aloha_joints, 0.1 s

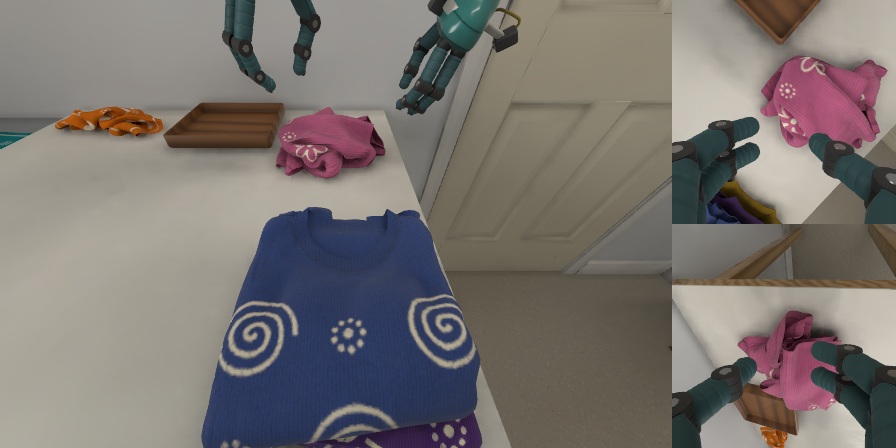R joints 87 47 -85 71 -78 48 37, 628 -120 919, 30 37 -88, -95 6 -31, 43, tips 0 -31 145, 12 29 146, -12 29 146. L joints 105 37 -98 74 -80 68 7, 572 75 964, 19 1 -98, 63 -77 12, 39, tips 0 29 145, 12 -28 147, -12 -27 147. Torso joints 488. Base. Head 0 45. Camera 189 0 1047, 71 0 -71, 0 -100 0
[1.838, 0.647, -1.710, 1.298, -1.402, 1.182, 0.119, 0.31, 0.000, 0.029, 0.145, 0.012, -0.028, 0.147, -0.012, -0.027, 0.147, 1.522, 0.829, -1.490, 1.234, -1.359, 0.837, 0.645, 0.34, 0.000, -0.031, 0.145, 0.012, 0.029, 0.146, -0.012, 0.029, 0.146, 0.488, 0.000, 0.000, 0.000, 0.001, 0.787]

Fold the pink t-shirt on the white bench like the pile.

[1.839, 0.645, -1.710, 1.301, -1.405, 1.178, 0.139, 0.31, 0.000, 0.028, 0.145, 0.012, -0.028, 0.147, -0.012, -0.027, 0.147, 1.522, 0.827, -1.489, 1.231, -1.357, 0.838, 0.643, 0.34, 0.000, -0.030, 0.145, 0.012, 0.029, 0.146, -0.012, 0.029, 0.146, 0.488, 0.000, 0.000, 0.000, 0.001, 0.786]
